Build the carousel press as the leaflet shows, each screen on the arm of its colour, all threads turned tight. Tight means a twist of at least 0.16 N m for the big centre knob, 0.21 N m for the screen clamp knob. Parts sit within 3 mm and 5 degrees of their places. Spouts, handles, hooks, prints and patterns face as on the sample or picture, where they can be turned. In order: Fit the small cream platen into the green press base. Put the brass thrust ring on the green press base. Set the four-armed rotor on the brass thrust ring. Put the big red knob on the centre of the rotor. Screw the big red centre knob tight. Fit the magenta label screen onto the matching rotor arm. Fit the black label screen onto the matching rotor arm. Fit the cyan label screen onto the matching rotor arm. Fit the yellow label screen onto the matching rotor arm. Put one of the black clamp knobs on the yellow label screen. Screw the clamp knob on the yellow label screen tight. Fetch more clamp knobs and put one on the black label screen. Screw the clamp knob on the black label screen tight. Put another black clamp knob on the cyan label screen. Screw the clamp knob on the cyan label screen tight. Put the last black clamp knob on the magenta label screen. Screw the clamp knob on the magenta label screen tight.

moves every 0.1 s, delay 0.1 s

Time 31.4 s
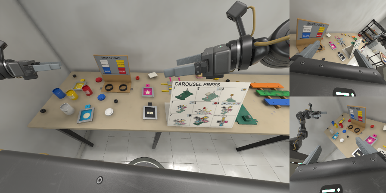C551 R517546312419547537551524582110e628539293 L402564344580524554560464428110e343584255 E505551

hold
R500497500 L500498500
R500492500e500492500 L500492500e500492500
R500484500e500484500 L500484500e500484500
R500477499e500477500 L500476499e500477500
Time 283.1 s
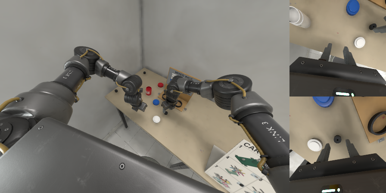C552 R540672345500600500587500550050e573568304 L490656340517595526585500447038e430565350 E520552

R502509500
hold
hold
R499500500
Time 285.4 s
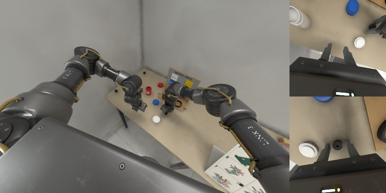C552 R540682345499600499584501555050e568578302 L490656340517595526585500447038e430565350 E520552

R500500499500500500460
R500499500500500500468
hold
R500499500
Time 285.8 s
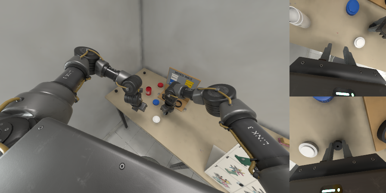C552 R540682345499600499584501555027e568578302 L490656340517595526585500447038e430565350 E520552

R500494499
R500486500
R500476500
R500471500
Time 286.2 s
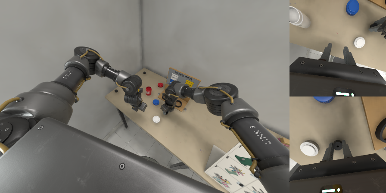C552 R540679345499600500584501555027e570574303 L490656340517595526585500447038e430565350 E520552

R500476499
R500484500
hold
hold
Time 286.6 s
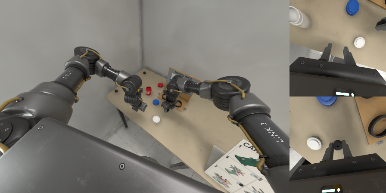C552 R540670345499600500584501555027e573568304 L490656340517595526585500447038e430565350 E520552

hold
hold
L498499502500496499513
L495498505499491498500
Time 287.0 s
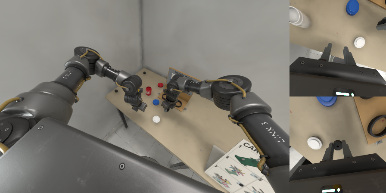C552 R540670345499600499584501555027e573568304 L490656341517595526586499448043e429565350 E520552

L491496510498483497500
L487495514497476495500
L483493517497471493500
L481493518496468492500
